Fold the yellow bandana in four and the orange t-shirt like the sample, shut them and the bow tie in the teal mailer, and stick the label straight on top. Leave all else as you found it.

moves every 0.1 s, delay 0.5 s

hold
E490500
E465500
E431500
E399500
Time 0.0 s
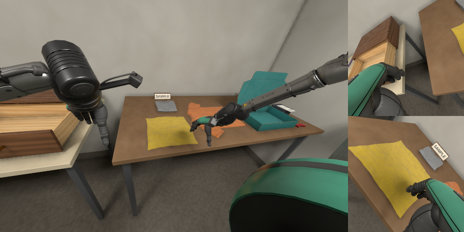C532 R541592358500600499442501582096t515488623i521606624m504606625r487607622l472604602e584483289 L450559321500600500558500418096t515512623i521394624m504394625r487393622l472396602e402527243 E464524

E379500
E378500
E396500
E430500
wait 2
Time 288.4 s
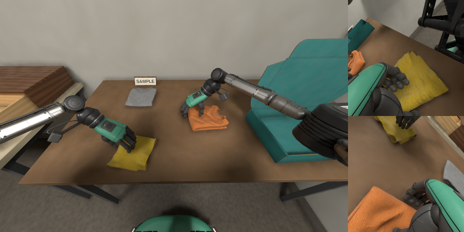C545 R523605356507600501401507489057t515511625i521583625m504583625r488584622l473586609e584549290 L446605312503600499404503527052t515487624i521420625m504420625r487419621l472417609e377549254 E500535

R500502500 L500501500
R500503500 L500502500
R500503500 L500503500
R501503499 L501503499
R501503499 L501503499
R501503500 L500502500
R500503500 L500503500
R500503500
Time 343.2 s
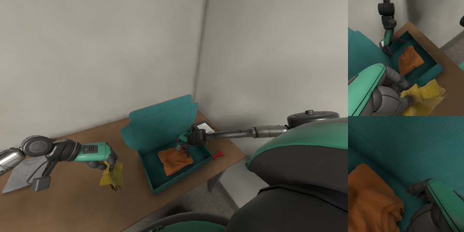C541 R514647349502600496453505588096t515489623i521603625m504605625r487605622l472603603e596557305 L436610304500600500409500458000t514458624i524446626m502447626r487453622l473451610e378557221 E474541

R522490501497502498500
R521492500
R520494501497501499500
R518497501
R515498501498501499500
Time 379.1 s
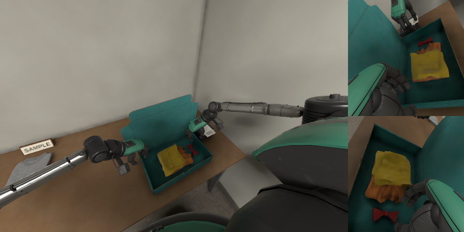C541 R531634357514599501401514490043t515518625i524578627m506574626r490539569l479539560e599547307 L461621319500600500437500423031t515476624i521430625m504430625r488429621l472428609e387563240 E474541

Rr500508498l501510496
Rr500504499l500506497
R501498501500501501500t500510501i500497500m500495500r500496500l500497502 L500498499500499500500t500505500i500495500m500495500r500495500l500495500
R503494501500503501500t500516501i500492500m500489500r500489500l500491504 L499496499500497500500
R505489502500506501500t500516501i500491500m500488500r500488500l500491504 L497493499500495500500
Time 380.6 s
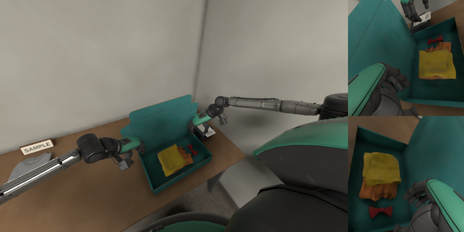C541 R535624359511599499401511509051t515516624i521582625m504580625r487580622l472580609e603542302 L458615318500600500449500414041t515481624i521425625m504425625r488425621l472423609e386562238 E474541

R507481506500514502500 L494486502500488500500
R507481506500514502500m500501501 L494486503500488499500
R507481506499514502500m500501500 L494486503500487499500
R506482507498514503500 L494487503500487497500
R506482508497513505500 L493487504501487495500
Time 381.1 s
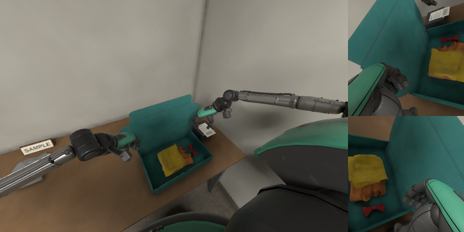C541 R539614362507600498405507531038t515521624i521573625m504574625r487576622l472578609e608537297 L455608319500600500467500406041t515481624i521425625m504425625r488425621l472423609e385560237 E474541

R505482509497512506500 L492487504501486494500
R505482511496512506500 L492486504501486494500
R504483513496512505500 L493486505501486494500
R503484514496512505500 L493487506501486493500
R501485515496512505500 L493488506501486493500
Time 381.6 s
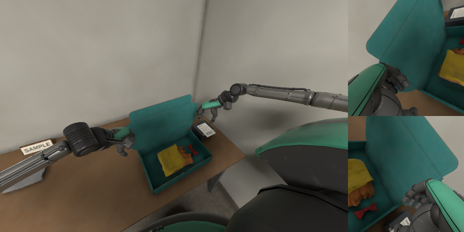C541 R542605365502600495415504553042t515518624i521575625m504575625r487576622l472578609e611534292 L452601321503600500489500401041t515481624i521425625m504425625r488425621l472423609e385560238 E474541

R500485516496512506500 L492489507501486494500
R499487516496511506500 L493490507502487494500e500498502
R499490516496511505500 L493492508502488494500
R497492516497510505500 L493493509501488494500
R496492516497510505500 L493494510501488494500
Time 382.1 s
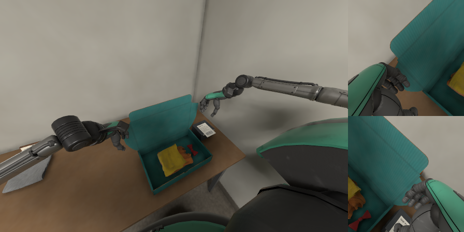C541 R544596371491599489428501570042t515518624i521575625m504575625r487576622l472578609e611533291 L449595323515599504514502401041t515481624i521425625m504425625r488425621l472423609e384560237 E474541

R495495516497510504500 L493496511501489495500
R495498515497509503500 L492498511501490496500
R493500516498506503500 L493500513500493497500
R490501517 L492502516500496498500
R487503518 L492504520
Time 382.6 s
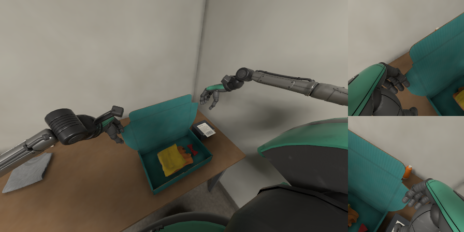C541 R543590379479597486443500582042t515518624i521575625m504575625r487576622l472578609e610534294 L446590328523597510536501407041t515481624i521425625m504425625r488425621l472423609e384559238 E474541

R486505519e486504517 L491505522
R487506518 L491505521
R488504517 L492504519
R491504511 L494504513
R495502506 L497502507
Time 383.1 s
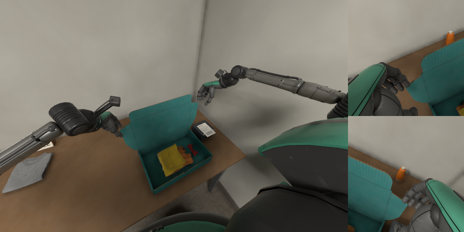C541 R539590388472595484452501588042t515518624i521575625m504575625r487576622l472578609e606537300 L442590335528595514547499412041t515481624i521425625m504425625r488425621l472423609e386561241 E474541

R499500501 L499500501
hold
hold
hold
R500502500t500502500i500497500m500498500r500498500l500498500 L501502501t500498500i500502500m500502500r500502500l500503500
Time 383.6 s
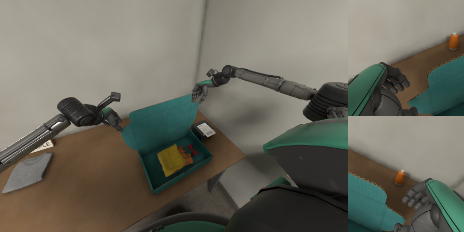C541 R533593395473595484452501588042t515518624i521575625m504575625r487576622l472578609e599539308 L438593344528595514547499412041t515481624i521425625m504425625r488425621l472423609e389561245 E474541

R499504500t500508500i500492500m500493500r500492500l500492500 L502504501t500492500i500508500m500508500r500508500l500506500
R499506499t500503500i500498500m500499500r500494500l500494500 L503506501t500497500i500502500m500501500r500506500
R498507499t501516497i500492498m500496499r500494500l500494500 L503507501t501485497i500507499m500504499r500505500l500505500
R498508498501501500500t500502500i500496500m500497500 L503508502t500498500i500503500m500504500r500502500l500504500
R498509498t499502500r500496500l500496500 L503509502t500498500i500505500r500504500l500504500
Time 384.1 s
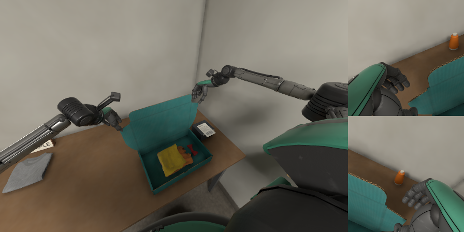C541 R533592396473595485452500588042t515518624i521575625m504575625r487576622l472578609e598540308 L438593344527595514547499412041t515481624i521425625m504425625r488425621l472423609e389561245 E474541

R498510499t499499502i500498501m500496501 L504510502t499501501m500504500e501501501
R497510499t500501500m500499500 L504510502t500493499i500504499
R497509499t502517495i500491497m500496498 L503509502501500500500t502479494i500511497m501505498
R498509498t500501500i500499500m500498500 L503509501t500502500i500499500m501500500
R498509498 L503509501t501496499i500503500m500503500
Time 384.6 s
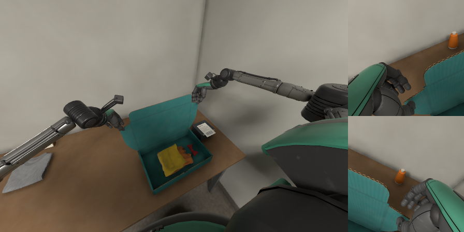C541 R532596395473595485453500588023t516529623i521566625m504569625r487568622l472570609e598540308 L440596345527595514547499412023t515471623i521433625m504432625r488432621l472431609e390563246 E474541

R498509498 L503508501t499512504i500494502m500499501
R498507499i500502500 L502507501
R498505499 L501505501
Rt500499500 Lt500502500
hold
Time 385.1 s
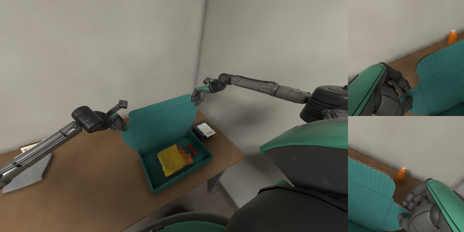C541 R531601394472595486453500588013t516535623i521561625m504565625r488565622l472567609e598541308 L441601346527595515547500412010t516463622i521439624m504436624r488435621l472433609e391564246 E474541

R500500500
hold
Rt500503500i500498500m500497500r500497500l501497500 Lt500498500i500503500m500502500r500502500l500503500
Rt500505500i500496500m500495500r500495500l501495500 L500500500t500496500i500505500m500504500r500505500l500505500
Rt500505500m500495500r500495500l500495500 Lt500496500i500506500m500504500l500505500
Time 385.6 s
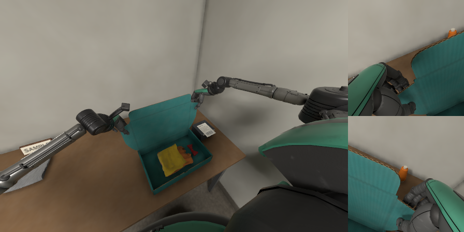C541 R530604394472595486453500588021t515529624i521565625m504565625r488565622l472567609e598542309 L442604346527595515547500412020t515471624i521435625m504436625r488435621l472433609e392565246 E474541

Rt500505500i500496500m500495500r500495500l500495500 Lt500496500i500506500m500505500r500505500l500505500
Rt500505500i500496500m500495500r500496500l500495500 Lt500496500i500505500m500505500r500505500l500505500
Ri500496500r500497500l500497500
Rt500502499i500499500m500499499 Lt499500500m499500500
Rt501506498i500497499m500498499 Lt500496499i500503499m500501500
Rt500501500i500498500m500499500 Lt500499500i500500499
Rt500499500 Lt500498500i500501500m500501500
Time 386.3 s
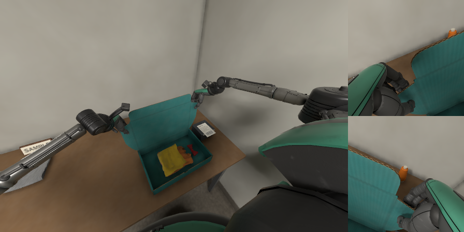C541 R530604394472595486453500588011t515534624i521561625m504560625r487560622l472562609e598542309 L442604346527595515547500412011t515467624i521441626m504440625r488440621l472438609e392565246 E474541

Rt500499500i500501500r500496500l500496500 Lt500495498i500504499m500501499r500506500l500506500
Rt500504498i500499499m500499499 Li500503499m500501499r500499500l501500500
Rr500501500l501500500 Li500504499m500502500r500506500l500503500
Rt500505499i500498500m500499499r500498499l501498500 Lm500501500r500501499l501503500
Ri500498500l500498500
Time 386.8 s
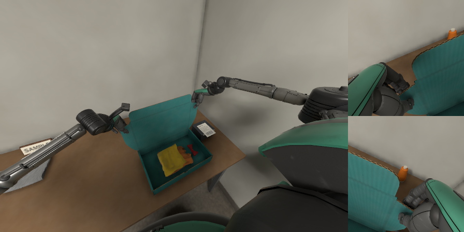C541 R530604394472595486453500588002t515540624i521556625m504556625r488557622l472559609e598542309 L442604346527595515547500412003t515463624i521445625m504444625r488444621l472442609e392565246 E474541

R500499499r500499499 Lt501495499r500501499
R501499499500501500500t500504499m500498500r500499500 L501500499500499501500r500501500
R501500498501503500500l500499500 L501499498501497501500r501500500
R501500497501504500500 L502499497501496500500r501501500
R501500497501504500500t500503499 L502500497501496500500t500497499l500501500
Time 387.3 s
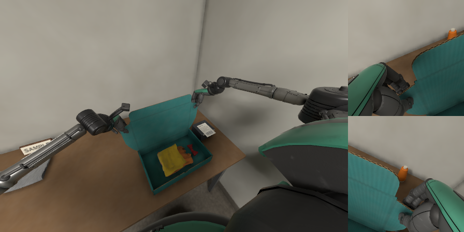C541 R530604394472595486453500588001t515540623i521556625m504556625r487556622l473556609e598542309 L442604346527595515547500412001t515461623i521446625m504445625r487447622l472445609e392565246 E474541

R501499497501504501500t500502500i500499500 L502500497501496501500
R501500497501504501500t500501500m500499500 L502500497501496501500t500498499i500502499
R502500496501504501500i500501500 L502500497501496501500t500498500
R502500496501505501500t501501500 L502500496501495500500i500501500
R502500496501505501500m500500499 L502500496501495500500t501496499r500502499
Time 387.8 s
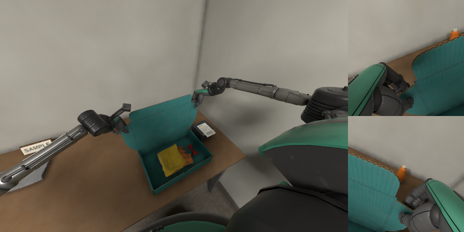C541 R531604393472595487456499590000t515540624i521555625m504555625r487555622l472553609e599542308 L442604346526595517550501414000t515461623i521447625m504445625r488446622l473448609e392566246 E474541

R502500495501506501500 L503500496501494501500t501497499
R502500495501506500500t501501499 L503500496502494501500
R502500495501506501500 L503500495502494501500t501498500
R502500495501506501500 L503500495502494501500t501499500
R502500494501506501500t500503499i500499500m500499500 L503500495502493501500m500500501r500502499
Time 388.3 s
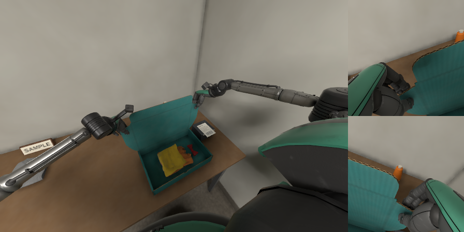C541 R531604392470595491462496593002t515539624i521555625m504555626r487556622l472553609e601541305 L443604345524595520557503418001t515462624i521447625m504445625r488446622l473449609e393567246 E474541

R502500494502507501500t501507498i500498499r501497499 L504500495502493500500
R503500494502507502500t501508498m500498499 L504501495502493500500
R503500494502507502500i500498499 L504501494502493501500t501499500
R503501493502507502500i500499500 L505501493503493501500e503502502
R502501493502507502500 L505501493503493501500r500503499
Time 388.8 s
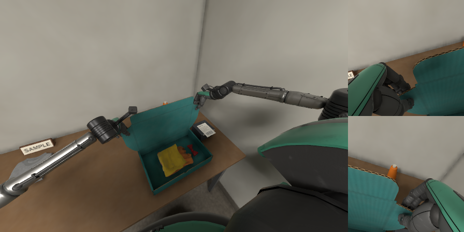C541 R532604390468595496472494596003t515537624i521556625m504556625r487556623l472553609e604539302 L444604343520595525564507424002t515463624i521448625m504445625r487445622l473449609e394569246 E474541

R502501493502507503500t502506498 L504502494503493500500
R503501493502507503500 L505502494503493500500
R503502492502507502500t502505499m501498500 L505502494503493501500i500499500r501503499
R502502492502508502500i500501500 L506502494503493501500
R502502493502508503500 L506503494503492500500
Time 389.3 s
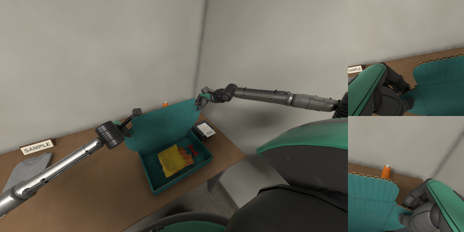C541 R534604387465594504484490598001t514538624i521553624m504555625r487558623l472553609e607538298 L446604340516594532573510433002t514464625i521448625m504445626r487443623l473449609e396571247 E474541

R502502493502507503500t502504499m500499500 L506503494503492500500
R502502493501507503500t503503499i500501501 L506502494504493500500
R501503493501507503500i500502501 L505502495504493500500
R501503493501508503500t503503500r500494498 L506503495503493499500
R501503492502508503500m500500499 L506503495503493499500r501505498
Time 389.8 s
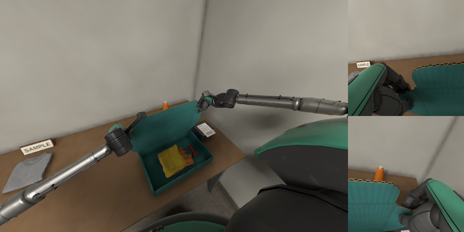C541 R535605384463592512496485599002t514538624i521553624m504556625r487559623l472553609e609537295 L447605337510592538581515443003t514465625i521447625m504445626r487442623l473449609e399574248 E474541

R501503492502507504500t503502499 L506503495503493500500
R501503493501507504500t503503499 L506503495504493500500r501505498
R500503493501507503500t502502499m500499500 L506503495504493500500
R500503493501507503500t502504499 L506503495503493499500m500500499r500505498
R500504493501506503500t503508498i500498499m500498499 L506503496503494499500
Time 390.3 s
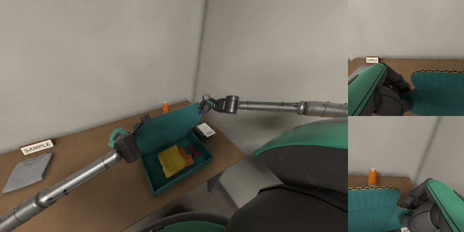C541 R537605381460590520509482598004t513537624i521555625m504556626r487560624l472553609e611535293 L449605334505589545587518454004t513465625i521447625m504445626r487440623l473449609e402577248 E474541

R500504493501506503500m500498499 L506503496503494499500e508503504
R500503493501506503500t503507498 L506504496503494499500r501506498
R500503494501506504500 L505503496503494499500m500501500
R500503494501506504500 L505504496503495499500
R500503494501506503500t503507498 L505503496503495499500r501505498
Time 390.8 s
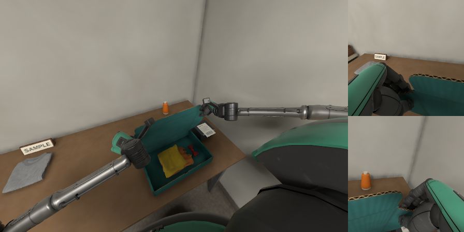C541 R538606378459587528522479595005t513536624i521556625m504556625r486561624l472553609e611535291 L451606332499586550592521466004t513465625i521447625m504444626r487438624l473449609e406580249 E474541

R500503494501505503500i500499500m500497499 L505503497503495499500
R499503495500505503500 L505503497503495499500
R500503495500505503500r502492497 L505504497503495500500t501499499r500505498
R499503495500504503500t502506499 L505504497502496500500
R499503496501504503500t502505499r502493497 L504503498502496499500
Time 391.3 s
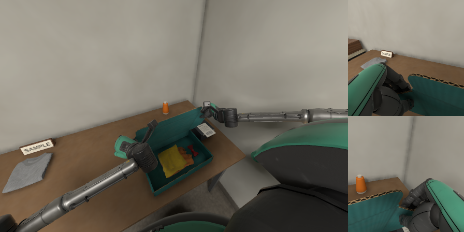C541 R538607376457583535532478592002t513537624i521554624m504556625r486561624l472553609e612535291 L453607330494583555595522477004t514464625i521447625m504443626r487438624l473449609e410582250 E474541

R499502496501504502500t502504499i500501500r501494498 L504503498502497499500t500498500i500501500r501504498
R499502496500503502500t502503499m500498499 L504503498502497499500t500496499i500502499m500503498r501505498
R499502497500503502500i500502501r500495498 L504503498502497499500t500495499i500503499m500504498e510510495
R499502497t502502500 Lt501496499r501503499e510512493
Rt502503499r501494498 Li499500500
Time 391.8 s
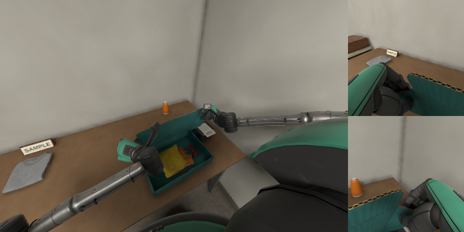C541 R539608374457581540541478589001t513538624i521553624m504556625r487561624l472553609e612535291 L454608328489581558596523486004t514464624i521447625m504443626r487437623l473449609e413584250 E474541

R498501499r501494498 Lt501498499m500503499
hold
Rt502502500r501495498 Lt500498500r500503499
Rt502503500 Lt500497500i501501500m501504499r500504498
Ri500499499m500497499 Lt501496499i500502499m501505498r500505498
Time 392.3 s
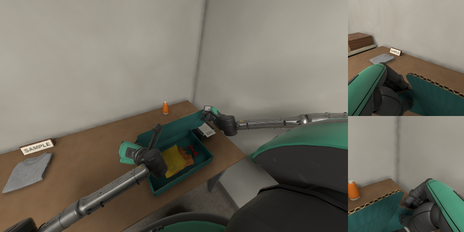C541 R540609372457579544546478586003t513538624i521555625m504556625r486561624l472553609e612536291 L455609327487579560597522492001t514462624i521449625m504443625r487436623l473449609e417588248 E474541

Rm500498499 L501501500t501497499m500504498r500502499
Rt502502499i500501500 Lt501498500i500501500
R498501499t502501500r500496498 Lt501499500i500499501m500503499
R498502498m500498500 L502502500500500500500r500502499
R498503497500500501500t502503499i500499500m500497499 L503503499t501500500
R498503496501499501500 L504503499500501501500m500503499r500502499
R498503495t501502499r501496499 L505503499501502501500r501501500
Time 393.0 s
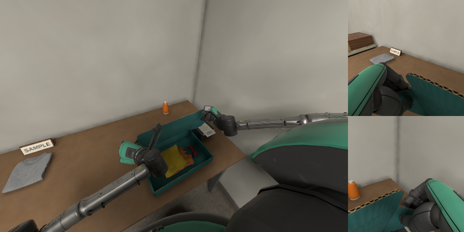C541 R540609372457579544546478586002t513538624i521554624m504557625r487561623l472553609e612536291 L455609327487579561597522492001t513462624i521448624m504443626r487436622l473449609e417588248 E474541

R497504495501499501500t501501500i500501500 L505503499e503504496
R497504496t501502500 L504503498501501500500t501500500e505506494
R498503496500499500500i501500500m501496499 L504503499500501500500r500502499e506507493
R498502497500499500500t501503499i500499500 L503502500500501500500e505505495
Rt501502499
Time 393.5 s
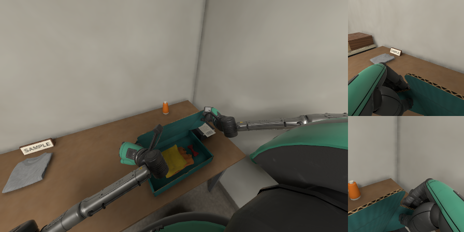C541 R539609372456578544546477586002t513539624i521555625m504557626r486562623l472553609e612536291 L456609327487578561597523492003t513462624i521447626m504442626r487434622l473449609e417588248 E474541

Ri499500500m500497498 Lr500501499
Rt501500500i500501500m500497499 Lt501500500
hold
Rt501502500i500499500m500495499 Lr500501500
Rt501503499m500495498 Lm500503499
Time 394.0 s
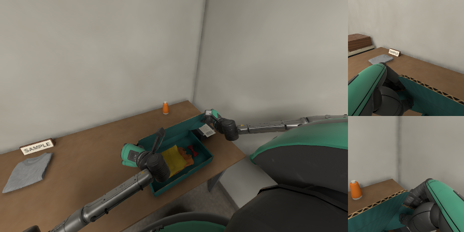C541 R539610370455577545545476586002t513539624i521555625m504557626r487562623l472553609e612536291 L457610326487577562597524490003t514463624i521447626m504441626r487433622l473449609e419591246 E474541

hold
Rt501502499i500501500m500496498 L501501500r500501500
Rt501501500m500497498
hold
Rt502506498i500498499m501495497r501495498 Lt501495499i500503499m501505498r500504499
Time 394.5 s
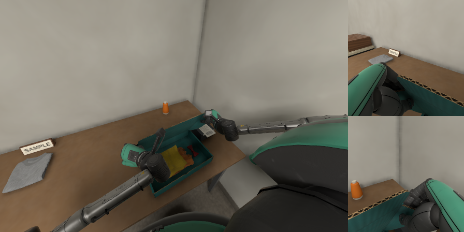C541 R539610370455577545545476586003t513539624i521555625m504557626r487562623l472553609e612536291 L457610326487577562597524490004t514463624i521447626m504441626r487432622l473449609e419591246 E474541

Rt503515495i500493498m501492497r501494498 Lt502487496i500508497m501509497r501506498
Rt504524490i499488495m501489495r501493497 Lt503478491i499512494m501512494r501508498
Rt504524489i499489495r501492497 Lt503476489i499513494m501513494r501508498
Rm500488494 Lt504476489m501513494l500501500
Rr501494498
Li499513494
L501500500500500500500
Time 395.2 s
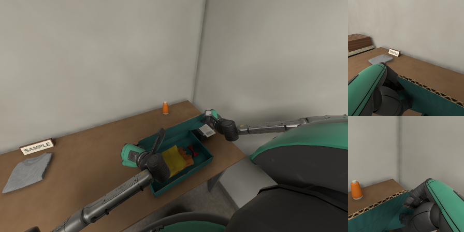C541 R539611370455577545544476586000t513540623i521552624m504557625r487562623l472553609e612536291 L457610326487577562597524490001t514461624i521449625m504442626r488433622l473449609e419591245 E474541

hold
hold
hold
hold
hold
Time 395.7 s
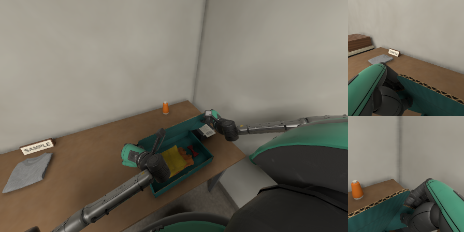C541 R539610370454577545544476586000t512541623i520552624m503556625r487561622l472553609e612536291 L457611326487577562597524490000t514460623i523451624m505443626r488435621l473450609e419591245 E474541

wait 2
Rt504522490m502487493
Lt504476489m499513493
hold
Rr500496499
L501501501
hold
Lt506476489i501495501m501501500r500510497
Li500495501r500511496
Li500494501
Lt505479490i499494500m501504498
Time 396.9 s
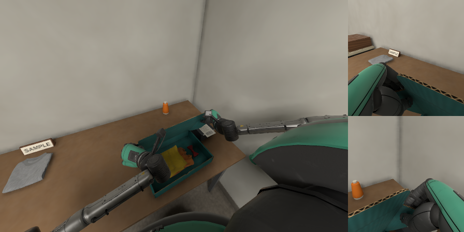C541 R539611370455577545544476586000t512541623i520552624m503556625r487561622l472553609e612536291 L457610326487577562596525490000t513460623i524452624m503443625r488436621l473450609e419591246 E474541

Lt504480491i500494500
Li501495500
L499499500i503493501
hold
hold
hold
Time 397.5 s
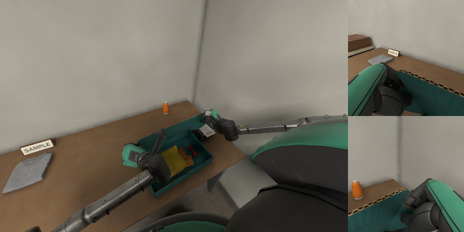C541 R538610370454577545544476586000t513541623i520552624m503556625r487561622l472553609e612536291 L458611326487577562596525489000t515457623i524444625m504441626r487438621l473450609e419591246 E474541

Ri499505500m502489494r501489495
Ri498505500
Ri498505500r501490496
Ri498505500
Ri500505500
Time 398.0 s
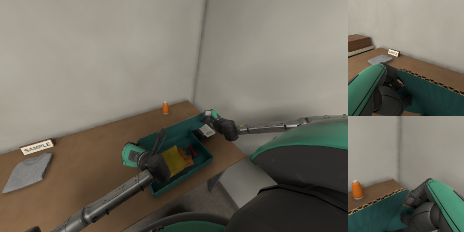C541 R538610370454577545544476586000t513541623i520552624m503556625r487561622l472553609e612536291 L458611326487577562596525489003t515457623i527436626m504441626r487438621l473450609e419591246 E474541

Ri501506500
Ri501507501
hold
hold
R502501501 L501500499
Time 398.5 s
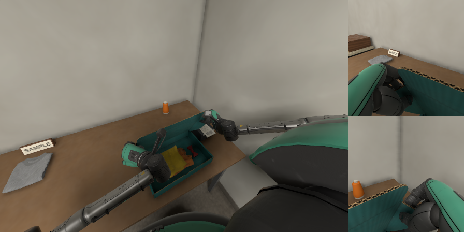C541 R538610369454577545544476587000t514542623i518557623m505556624r487558621l472553609e612536291 L458611326487577562596525490003t516457623i527436626m504441626r487438620l473450609e419591246 E474541

R502501500 Le504505496
R501501499 L502500500
R500502499 L503501500e507507494
R500501499 L503500500e506505496
R499501498 L504501500i502497500
